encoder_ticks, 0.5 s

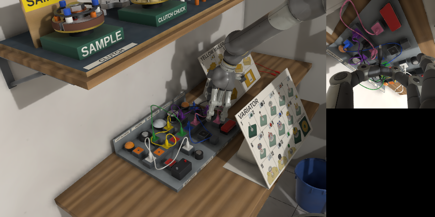R joints -38 22 -52 117 -123 -42 22, 612 -38 1031, 37 8 -93, -53 84 -14, 0, tips 0 -12 158, 30 95 176, 0 6 160, -30 94 176. Torso joints 770. Base. Camera 293 1013 1739, 38 -74 -55, -91 -41 -8
1620,2296,1452,3383,649,1572,2301,0,0,-12,158,30,95,176,0,6,160,-30,94,176,770,0,0,2048

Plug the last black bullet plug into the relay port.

1745,2336,1495,3367,649,1500,2081,0,0,-6,154,30,95,176,0,-4,153,-30,95,176,770,0,0,2048
